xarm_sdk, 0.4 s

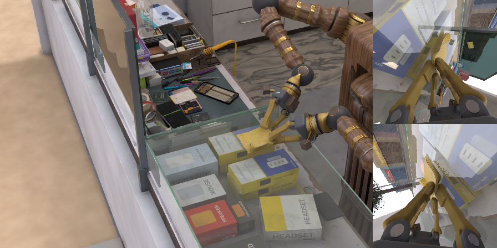R 465 -41 160, 78 39 -49, -54 4 -84, 3. L 468 19 160, 72 -49 -49, 55 -2 83, 3. Camera 1174 1350 1365, -24 -76 -61, -94 34 -5
right.set_servo_cartesian([465.0, -40.7, 160.5, -120.3, 14.1, -71.3])
right.set_gripper_position(29)
left.set_servo_cartesian([468.2, 19.5, 160.5, 120.5, 14.6, 64.3])
left.set_gripper_position(29)

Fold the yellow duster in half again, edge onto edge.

right.set_servo_cartesian([465.2, -42.0, 166.0, -120.9, 14.6, -71.4])
right.set_gripper_position(140)
left.set_servo_cartesian([466.6, 19.8, 158.0, 120.9, 14.7, 64.4])
left.set_gripper_position(43)
